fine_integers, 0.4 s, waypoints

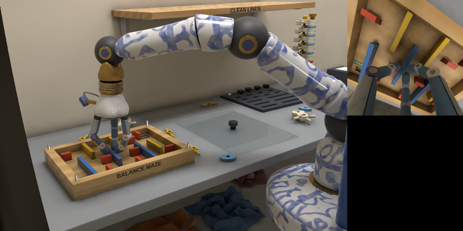R 402 491 49, 1 6 -100, 0 -100 -6, 15, tips 0 -20 146, 11 8 144, -11 8 145. Base. Camera -450 831 433, 81 -50 -32, -54 -84 -3
40169,49056,4939,-30848,47,-123,1543,0,-2047,14623,1071,790,14414,-1066,806,14521,0,0,0

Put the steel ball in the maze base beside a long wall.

40195,45915,8023,-31347,57,93,2202,0,-2003,14662,1640,927,14638,-1670,943,14634,3,7,1
